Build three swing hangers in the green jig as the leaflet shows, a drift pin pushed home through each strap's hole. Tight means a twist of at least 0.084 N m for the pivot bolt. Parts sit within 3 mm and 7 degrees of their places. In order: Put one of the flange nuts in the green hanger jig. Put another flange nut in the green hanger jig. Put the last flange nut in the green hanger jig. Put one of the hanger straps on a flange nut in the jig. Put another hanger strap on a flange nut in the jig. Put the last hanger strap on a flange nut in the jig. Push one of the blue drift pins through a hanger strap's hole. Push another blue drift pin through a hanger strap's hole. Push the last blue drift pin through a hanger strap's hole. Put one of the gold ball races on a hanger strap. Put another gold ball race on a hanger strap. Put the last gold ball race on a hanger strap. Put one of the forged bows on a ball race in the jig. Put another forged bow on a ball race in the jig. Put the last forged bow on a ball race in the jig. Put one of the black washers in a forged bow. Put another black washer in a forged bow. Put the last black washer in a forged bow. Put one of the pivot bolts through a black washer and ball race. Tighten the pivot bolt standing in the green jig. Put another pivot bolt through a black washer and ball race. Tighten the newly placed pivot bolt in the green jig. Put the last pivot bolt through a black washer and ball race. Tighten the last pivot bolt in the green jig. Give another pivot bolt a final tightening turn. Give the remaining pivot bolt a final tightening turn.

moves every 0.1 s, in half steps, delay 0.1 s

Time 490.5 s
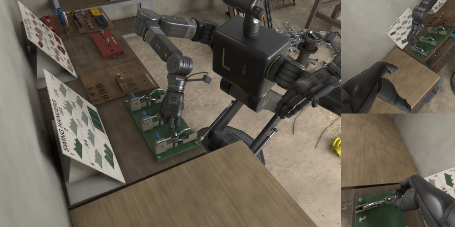C545 R510686422500600500477500403005t516537624i524557625m506556625r490543556l478542551e480634517 L597637398500600500598500521096t515512623i521394624m504394625r487393622l472396602e666651399

hold
hold
hold
R500504504
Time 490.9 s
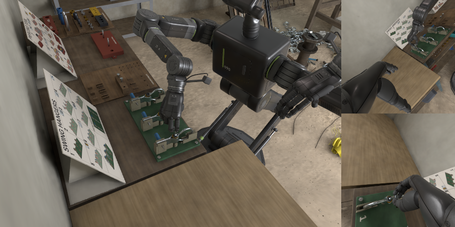C545 R510688422500600500477500403005t516537624i524557625m506556625r490543556l478542551e480635517 L597637398500600500598500521096t515512623i521394624m504394625r487393622l472396602e666651399

R502510504
R502514504
R502510502500498500500
R502506502500486500500e496504504
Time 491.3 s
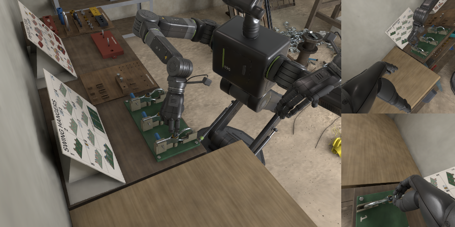C545 R511690422500600500477500403005t516537624i524557625m506556625r490543556l478542551e479636517 L597637398500600500598500521096t515512623i521394624m504394625r487393622l472396602e666651399

R500502504500474500500
R498500504500468500500
R498500504500468498500
R500500502500468498500
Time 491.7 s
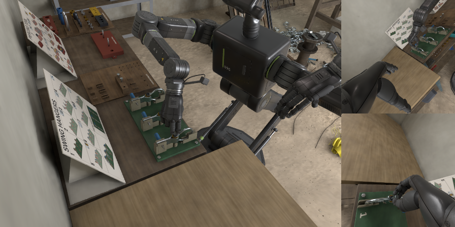C545 R511691422500600501491500400005t516537624i524557625m506556625r490543556l478542551e478638518 L597637398500600500598500521096t515512623i521394624m504394625r487393622l472396602e666651399

R500500502498468498500
R500498502498466500500t500508497
R500500504500466500500
R500500502500468500500
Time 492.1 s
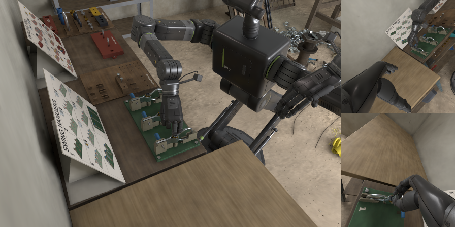C545 R511691422500600500514500401005t516537624i524557625m506556625r490543556l478542551e476643519 L597637398500600500598500521096t515512623i521394624m504394625r487393622l472396602e666651399

R500500502500468500500
R500498502500468500500e499518492
R498500504500466498500
R498500502500466500500
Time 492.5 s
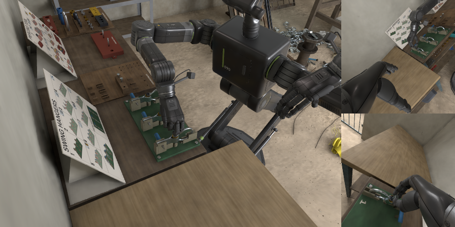C545 R511692422500600500537500407005t515537624i524556625m506556625r490543556l478542551e475648518 L597637398500600500598500521096t515512623i521394624m504394625r487393622l472396602e666651399

R500500502500468500500
R502498502500468500500
R500500504500468500500
R498500504500468500500
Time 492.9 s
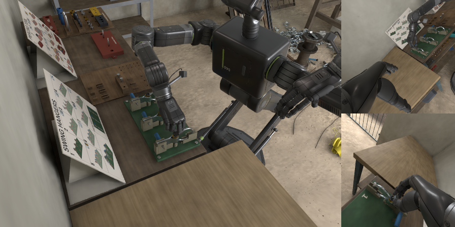C545 R511692422500600500557500418005t515537624i524556625m506556625r490543556l478542551e476652515 L597637398500600500598500521096t515512623i521394624m504394625r487393622l472396602e666651399

R500500502500468500500
R500500502500466500500e512508477
R500500502500466500500
R500500502500468500500
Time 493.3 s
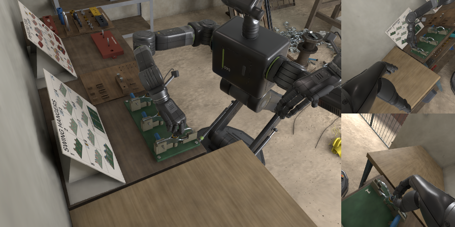C545 R510692422500600500575500434005t515537624i524556625m506556625r490543556l478542551e478655511 L597637398500600500598500521096t515512623i521394624m504394625r487393622l472396602e666651399

R500500502500468500500
R500500502500468500500
R500500502500468500500
R500498502500468500500
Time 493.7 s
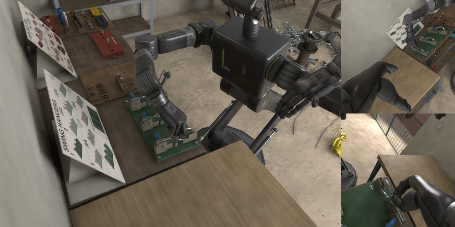C545 R510693422500600500588500452005t515537624i524556625m506556625r490543556l478542551e481657506 L597637398500600500598500521096t515512623i521394624m504394625r487393622l472396602e666651399

R500498504500468500500
R500500504500468500500
R500500502500466500500
R500500502500466500500e531492465
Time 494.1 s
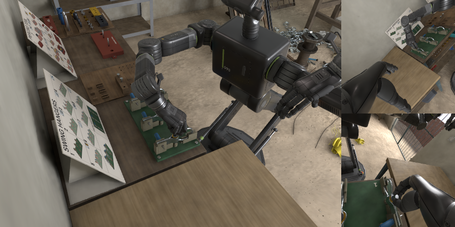C545 R510693422500600500596500474005t515537624i524556625m506556625r490543556l478542551e485658500 L597637398500600500598500521096t515512623i521394624m504394625r487393622l472396602e666651399

R500500502500468500500
R500500502500468500500
R500500504500468500500e533488465
R500500502500468502500
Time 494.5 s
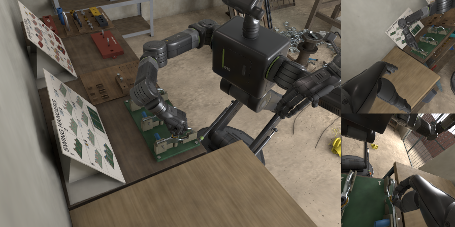C545 R510694422501600500600499497005t515537624i524556625m506556625r490543556l478542551e491657494 L597637398500600500598500521096t515512623i521394624m504394625r487393622l472396602e666651399

R500498502500468502500
R502498502500466500500
R500500504500468500500
R500504504500480502500
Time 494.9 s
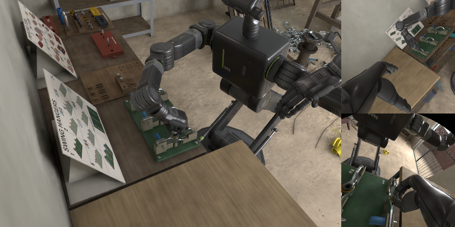C545 R510694422501600500598499520005t515537624i524556625m506556625r490543556l478542551e498655487 L597637398500600500598500521096t515512623i521394624m504394625r487393622l472396602e666651399

R500504504
R500502504
hold
hold
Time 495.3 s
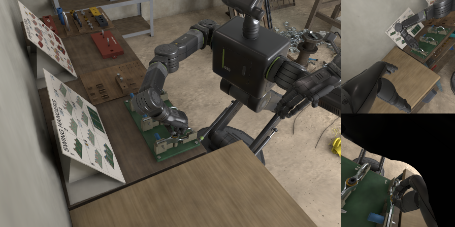C545 R510695422500600500596500529005t515537624i524556625m506556625r490543556l478542551e502655485 L597637398500600500598500521096t515512623i521394624m504394625r487393622l472396602e666651399

hold
R500498504500536500500t501511496i498492497m500495497e455500536
R500498504500574500500t501513496i498491497m500494497
R497498508500598500500e400504597
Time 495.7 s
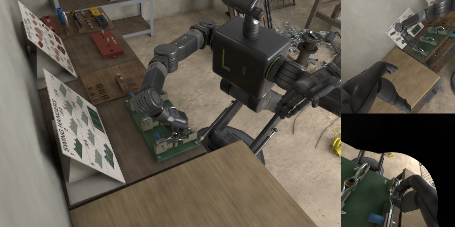C545 R511695421499600500598501521004t515537624i523556625m506556625r490543556l478542551e499655487 L598637397500600500598500521096t515512623i521394624m504394625r487393622l472396602e666651399

R499498506498604498500e414498600
R501498506498608498500
R502498504498610500500t503513496
R502498504498604500500e466452571
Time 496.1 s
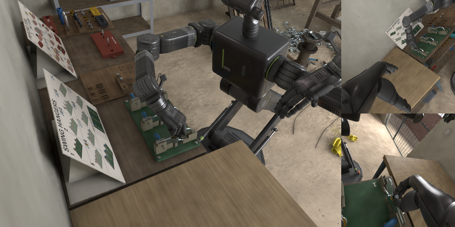C545 R510695422499600501588501453004t514537624i523555625m506556625r490543556l478542551e481655506 L597637398500600500598500521096t515512623i521394624m504394625r487393622l472396602e666651399

R502498504498596498500t503514495i499495498e485428556
R502498504498588498500
R502498504498584500500e516416519
R502498504498582500500
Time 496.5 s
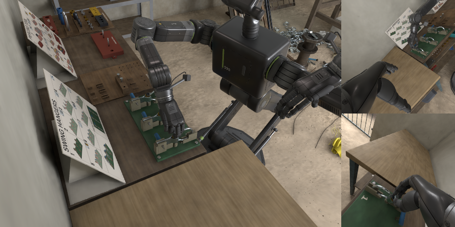C545 R511695422500600501538501408004t514537624i524556625m506556625r490543556l478542551e477642518 L597637398500600500598500521096t515512623i521394624m504394625r487393622l472396602e666651399

R502498504500582500500e539420489
R502498502500584500500
R502498502500588500500
R502498502500596500500
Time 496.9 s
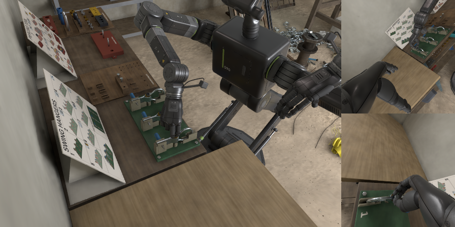C545 R511695422500600501482501402004t514538624i524556625m506556625r490543556l478542551e484627517 L597637398500600500598500521096t515512623i521394624m504394625r487393622l472396602e666651399

R502498502500604500500
R502498500500608500500
R502498500500608502500
R502498500500608502500e543546422
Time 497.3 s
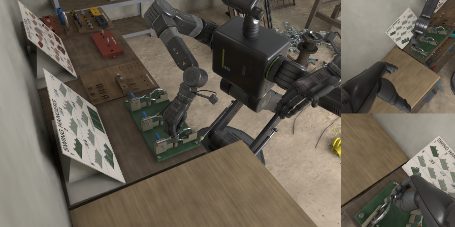C545 R511695422501600500422501437004t514538624i524556625m506556625r490543556l478542551e496620505 L597637398500600500598500521096t515512623i521394624m504394625r487393622l472396602e666651399

R502498502500610500500e523588420
R502498502500610498500e517614424 Le498502498
R500498502502610498500e536604429
R500502504504610498500e561560438
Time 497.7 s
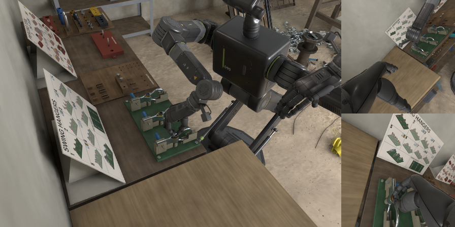C545 R511695421500600499400500508004t514538624i524556625m506556625r490543556l478542551e502634490 L597637398500600500598500521096t515512623i521394624m504394625r487393622l472396602e666651399

R502502504502602500500t501513496i498493497m500493497e580510451
R502498504500566500500e562490469
hold
R500498504500504498500
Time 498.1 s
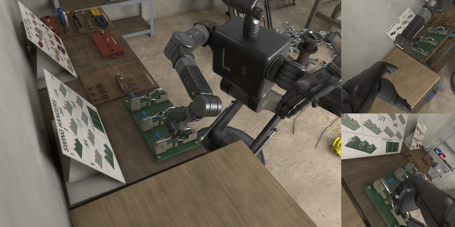C545 R511695421500600500426500567004t514537624i523556625m506556625r490543556l478542551e514640481 L598637397500600500598500521096t515512623i521394624m504394625r487393622l472396602e665651399

R500498504
R500498504500500500500
Rt501507498i499497499m500496498
Rt500499500i500499500m500499500
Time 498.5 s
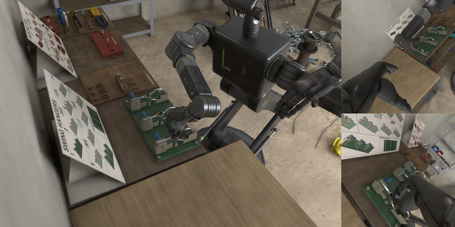C545 R511695422500600500427500569004t514537624i523556625m506556625r490543556l478542551e515640480 L597637398500600500598500521096t515512623i521394624m504394625r487393622l472396602e665651399

R500496502i500501500m500501500
Rt500498500i500502500m500502500
Rt500498500i500503500m500503500
Rt500498500i500503500m500503500
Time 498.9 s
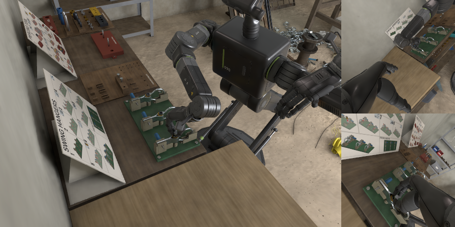C545 R511695421500600500427500569008t513535624i524558625m506558625r490543556l478542551e515640480 L597637398500600500598500521096t515512623i521394624m504394625r487393622l472396602e665651399

Rt501496500i500505500m500505500r500500503l500499503
R500498504r500499504
Rr500498507l501498506
Rt501499500l500499503
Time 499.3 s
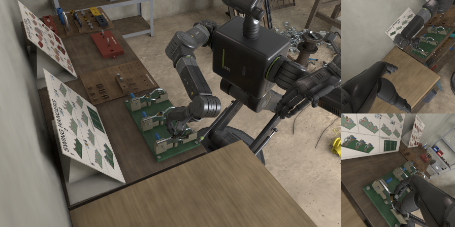C545 R511695421500600500427500569017t514531624i524563625m506563625r490542559l478541553e515640480 L597637398500600500598500521096t515512623i521394624m504394625r487393622l472396602e665651399

R500496504r500501503l500500503
R500490504r500500502l500500502
R500488504500478500500r500500502
R500492504500438500500r500499503e458494524
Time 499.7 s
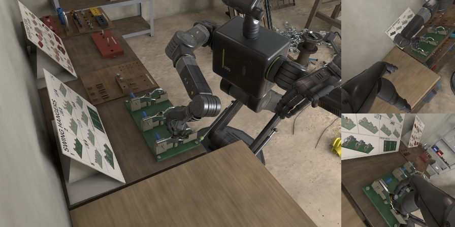C545 R511694422500600500426500568018t515531624i524563625m506564625r490541564l478540558e515639481 L597637398500600500598500521096t515512623i521394624m504394625r487393622l472396602e665651399

R500494504500406500500r500499501l501500501e430498544
R500494504498394498500r500499501e424500549
R500492504498392498500
R500494504500394500500l500499501
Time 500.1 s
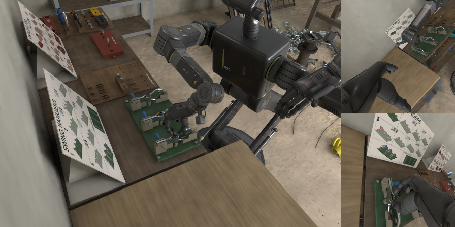C545 R511693422501600500400501509018t515531624i524563625m506564625r490540566l479540559e503638488 L597637398500600500598500521096t515512623i521394624m504394625r487393622l472396602e665651399

R501494506500394500500
R501498506500392500500e436502570
R499498506500392498500
R498498504498392498500
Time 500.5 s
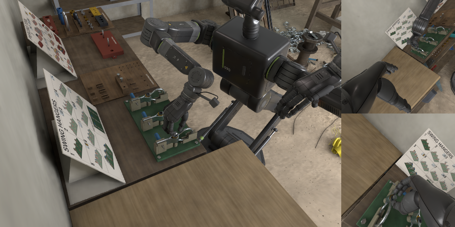C545 R511693422500600501421500438018t515531624i524563625m506564625r490540566l478539559e488637502 L597637398500600500598500521096t515512623i521394624m504394625r487393622l472396602e665651399

R498498504498394498500e448536567
R498500504500398498500
R498498502500404498500
R496500500500408498500
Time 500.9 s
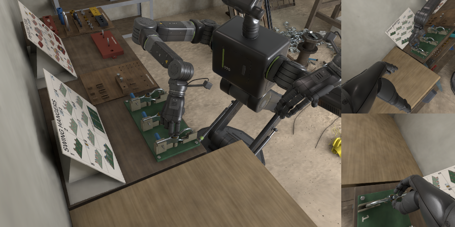C545 R511693423500600501484501401018t515531624i524563625m506564625r490540566l478539559e478643515 L597637398500600500598500521096t515512623i521394624m504394625r487393622l472396602e665651399

R496500500498410498500
R498500502500408498500e497542492
R498498502500406498500
R498498500500402500500e522534452
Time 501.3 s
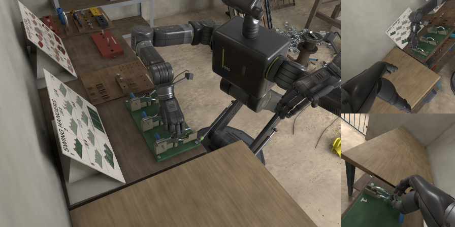C545 R510693423500600501546501411018t515531624i524563625m506564625r490540566l478539559e475653517 L597637398500600500598500521096t515512623i521394624m504394625r487393622l472396602e665651399

R500502500500396500500
R500502500498392500500
R500502502498390498500
R500502502500396500500e580484405
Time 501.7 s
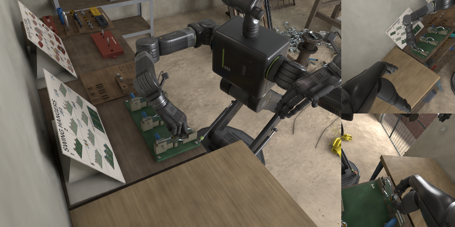C545 R510693422500600500593500464018t515531624i524563625m506564625r490540566l478539559e482659505 L597637398500600500598500521096t515512623i521394624m504394625r487393622l472396602e666651399

R502502502502404500500e596460407
R500500502500420502500t500504500i500497500m501496500
R500498502498452502500t500505500i500496500m501495500
R498502504500482502500t500505500i500496500m500495500
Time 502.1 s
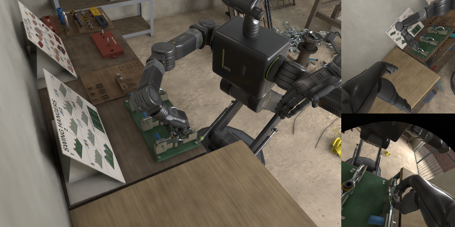C545 R511694421502600500597498525015t515532624i524562625m506562625r490540566l478539559e498655487 L598637397500600500598500521096t515512623i521394624m504394625r487393622l472396602e665651399

Rt500505500i500495500m500495500
Rt500505500i500495500m500495500
R500498504500504502500t500499500i500501500m500497500
R500500504500518502500t501505498i499498499m500498499
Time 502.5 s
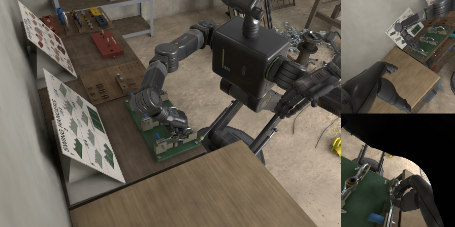C545 R510695422501600500596499528007t515536625i524558626m507557626r490540566l478539559e502654485 L597637398500600500598500521096t515512623i521394624m504394625r487393622l472396602e665651399

R500500504500552502500t501511496i499496498m499496497r500500497l501501498e436500552
R499500506500582500500t502514495i499494498
R499498508500602500500t502514495i499493497m500495497r500500497l501501497e406494601
R501498506498608500500r500500497e422486599
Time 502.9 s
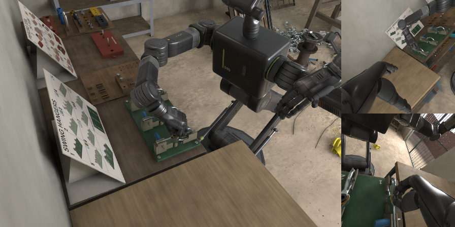C545 R510695422500600501599500488005t514538624i524559625m506556625r490540564l479540558e491655494 L597637398500600500598500521096t515512623i521394624m504394625r487393622l472396602e665651399

R502496504498608500500m500495498r500500497l500500498
R502496504498606498500i498493498r500500497l500500498e459458578
R502498504498600498500r500500497l500500498e479432562
R502498504498592500500
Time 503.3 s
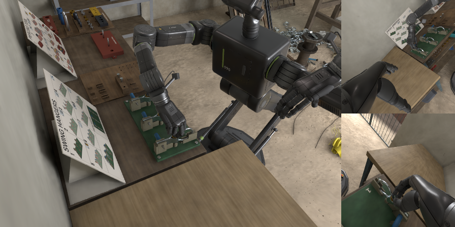C545 R510695422500600501565501424005t514538624i524559625m506556625r490540560l479540555e478650513 L597637398500600500598500521096t515512623i521394624m504394625r487393622l472396602e666651399

R502496504498586500500t503512496i498492497r500501497l500501498e516406525
R502498504498582500500
R502498504498582500500
R502498502500582500500r500501499l500501498e558414479
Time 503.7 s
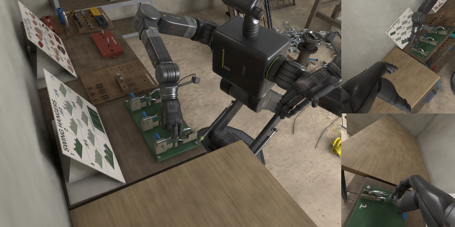C545 R511695422500600500511500401005t515538624i524559625m506556625r490541557l478541553e480632519 L597637398500600500598500521096t515512623i521394624m504394625r487393622l472396602e665651399

R502498502500582500500e550446470
R502498502500588500500e539478460
R502498502500600500500r500501499
R500498502500606500500
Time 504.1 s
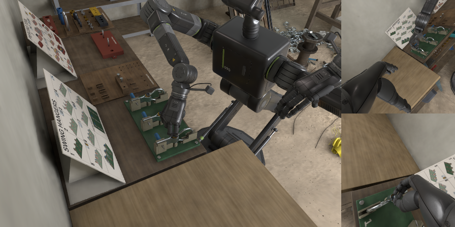C545 R511695422500600500453500412005t515538624i524559625m506556625r490541557l478542551e490620514 L597637398500600500598500521096t515512623i521394624m504394625r487393622l472396602e665651399

R502496500500608500500
R502496500500610500500e551528421
R504498500500610500500e527572419
R502498502502608500500e515602420
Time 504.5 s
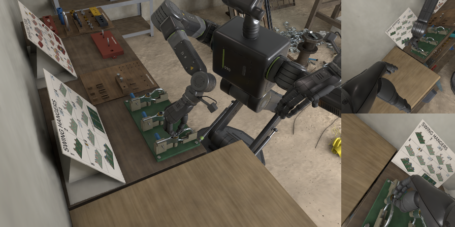C545 R511695422500600499405500468005t515538624i524559625m506556625r490542556l478542551e501619500 L598637398500600500598500521096t515512623i521394624m504394625r487393622l472396602e665651399

R500498502502610500500e525608424
R500498502502610500500
R503500506502610500500e569546438
R503500506502590498500e570516452
